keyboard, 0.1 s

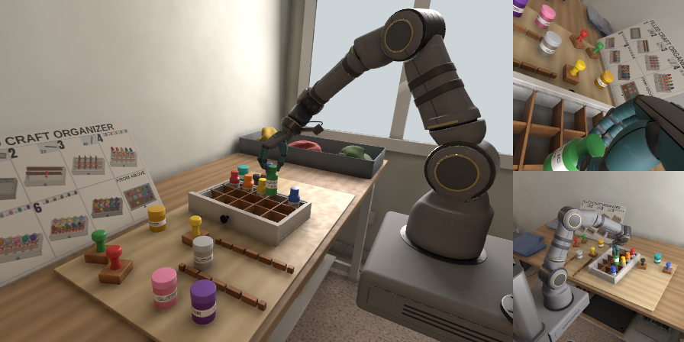R 57 263 806, -1 100 0, -96 -1 -29, 17, tips 13 25 104, 18 56 105, 3 54 104. Base. Camera 421, 1 32 95, 100 -4 0

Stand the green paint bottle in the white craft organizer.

> d2 f1 w2 x15
